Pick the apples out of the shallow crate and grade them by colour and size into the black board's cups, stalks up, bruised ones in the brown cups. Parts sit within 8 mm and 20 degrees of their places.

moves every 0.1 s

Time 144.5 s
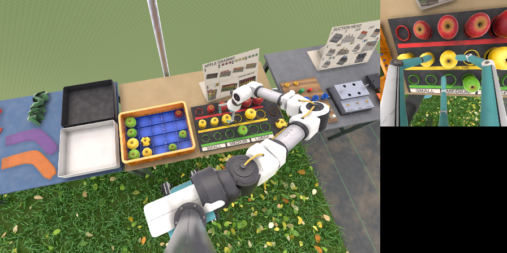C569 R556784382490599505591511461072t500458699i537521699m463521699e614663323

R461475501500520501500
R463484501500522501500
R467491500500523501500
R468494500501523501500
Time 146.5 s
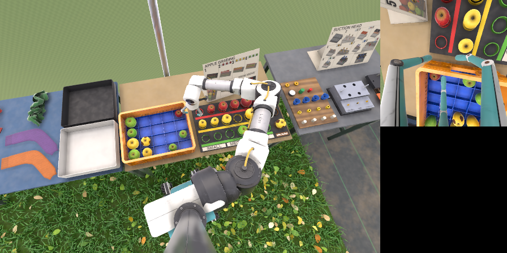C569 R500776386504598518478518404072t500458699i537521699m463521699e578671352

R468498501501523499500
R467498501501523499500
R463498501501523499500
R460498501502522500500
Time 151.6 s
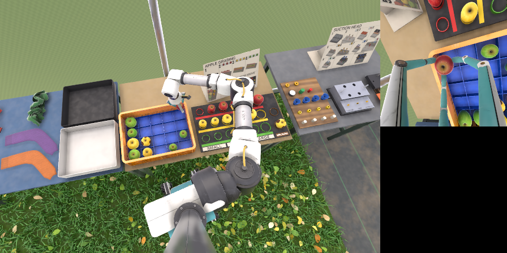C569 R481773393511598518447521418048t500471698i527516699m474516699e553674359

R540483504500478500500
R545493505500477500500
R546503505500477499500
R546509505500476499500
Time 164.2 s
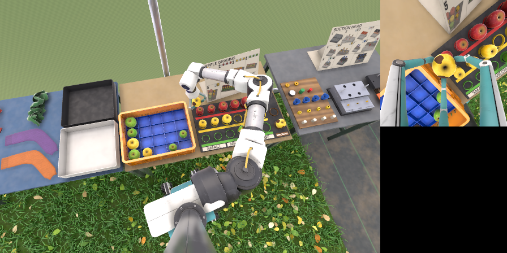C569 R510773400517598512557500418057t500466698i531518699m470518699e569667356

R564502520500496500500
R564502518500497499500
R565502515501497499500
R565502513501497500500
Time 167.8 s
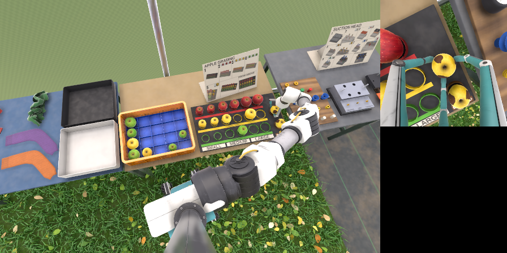C569 R650802400515598515571500430059t500464699i532518699m470517699e612676321

Ri501501500m499501500
Rt500499500i501501500m499501500
Rt500499500i501501500m498501500
Rt500496500i503502500m495503500
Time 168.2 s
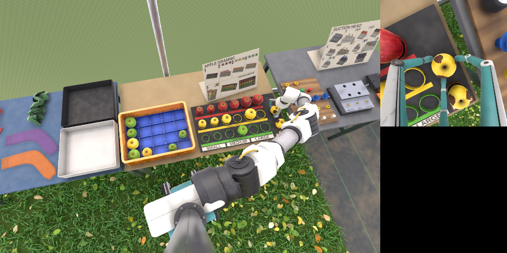C569 R650803400515598515572500430064t500462699i534520699m468519699e612676321

Rt500495500i504502500
Rt500496501i503501501m497502501
hold
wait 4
R497496498
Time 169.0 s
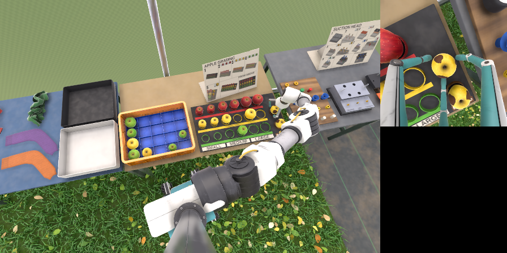C569 R650803400515598515572500430073t500457700i537521700m464521700e612676321

R496495497
hold
hold
hold
R498495498m499500500
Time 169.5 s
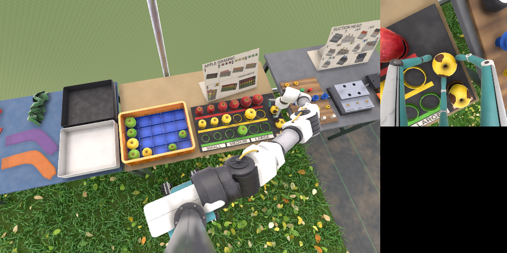C569 R650802399515598515572500430073t500457700i537521700m464521700e612675321

R497485497t500495500i504503500m495503500
R495472496
R489456493
R480447490
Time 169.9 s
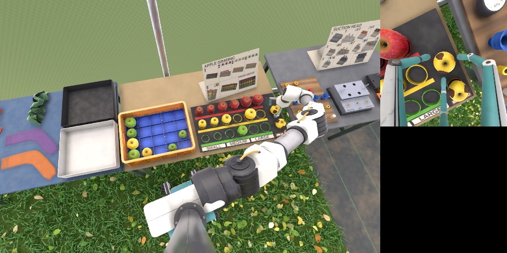C569 R648795399515598515572500430082t500453700i541524700m459524700e616668318

R465450485499500501500
R451460483
R441474481
R436483482499501501500
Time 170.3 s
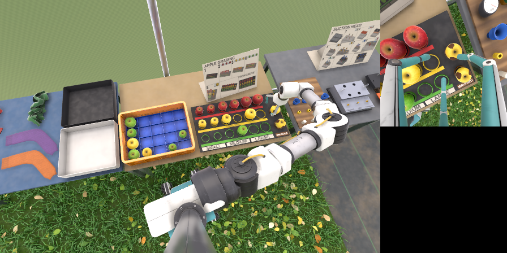C569 R634780394514598515572500430082t500452700i541524700m459524700e623657308

R434491482499501502500
R433495482499501502500
R434497482498501503500
R433498482498501503500
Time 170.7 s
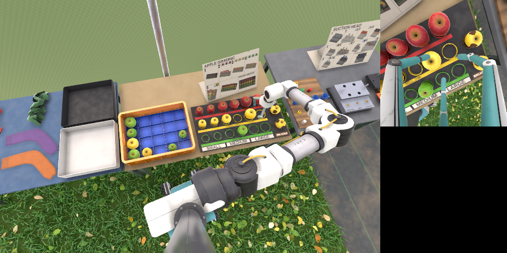C569 R610778388513598514571501429082t500452700i541524700m459524700e624655307

R434498482498502503500
R433498482
R434498482498502502500
R433498482499501503500
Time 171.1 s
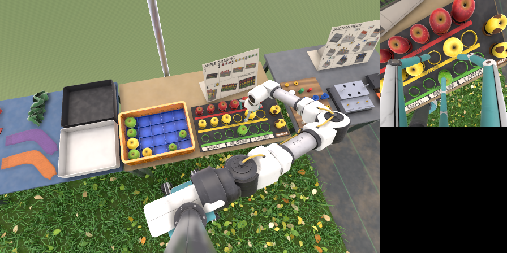C569 R587778382510599512569502428082t500452700i541524700m459524700e622657311

R434499482499502503500
R434498482499501503500e487509523
R434498482498502503500e483507527
R433497483e481509528
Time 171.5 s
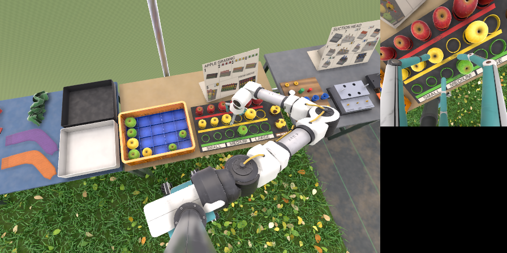C569 R564778376507599511568503427082t500452700i541524700m459524700e617661318

R434498482498501502500e479510529
R434499481499501502500
R434498482499502503500
R434498482499502503500
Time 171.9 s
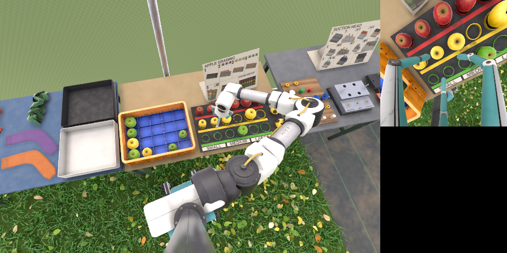C569 R541778370505599509566504425082t500452700i541524700m459524700e609665329

R434498482499502503500
R434498482499501503500
R434499482499501503500
R434499482499501503500e458514529
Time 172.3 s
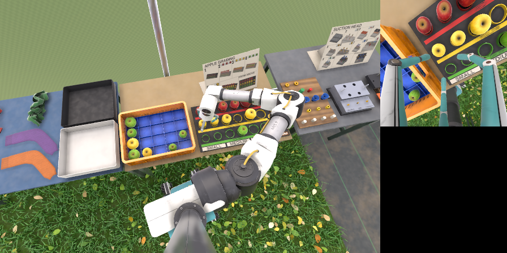C569 R517777364501600508565505424082t500452700i541524700m459524700e596671340

R434498482499502502500
R434498482499502502500
R434498482499502503500
R435498482
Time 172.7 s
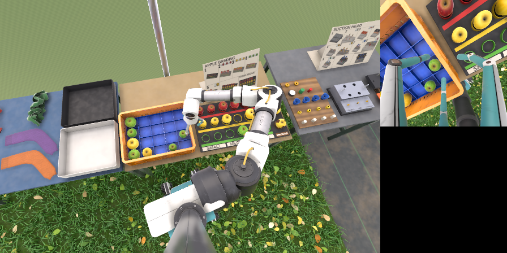C569 R494777358499600507563506422082t500452700i541524700m459524700e579676350

R435498482499501503500
R434498482499501503500e447514514
R434498482499502503500e446511512
R434498482500502503500
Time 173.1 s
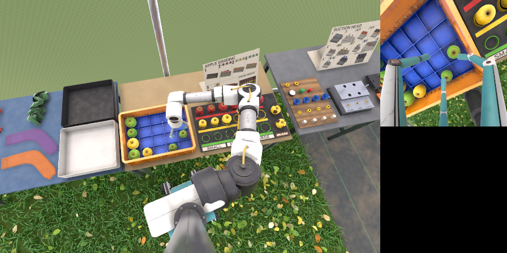C569 R471777352496600505561507421082t500452700i541524700m459524700e559681356

R435499482500501503500
R435499482500501503500
R435498482
R434498482500501502500
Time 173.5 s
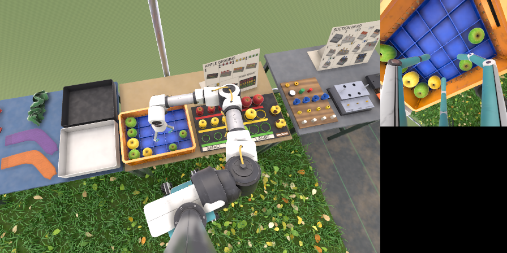C569 R448777346493600505560508420082t500452700i541524700m459524700e539686357

R434498481500501502500
R434499481500501502500
R434499482500501502500
R435499482500501502500
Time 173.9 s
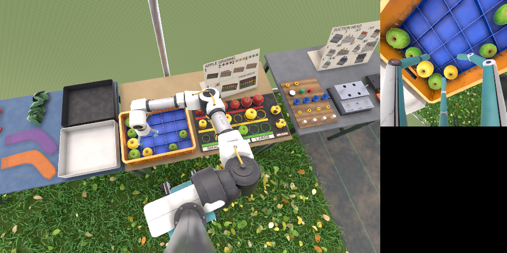C569 R425777340492600504559508420082t500452700i541524700m459524700e517689353

R440499483
R447499485
R460501489
R473502493
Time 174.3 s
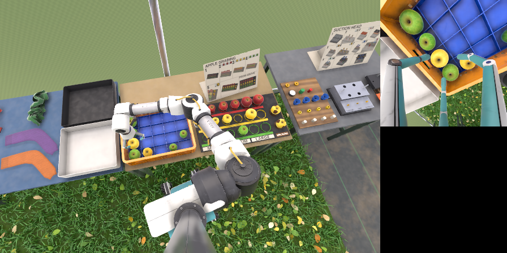C569 R407777335491600504558508419082t500452700i541524700m459524700e500690347

R486502496
hold
hold
hold
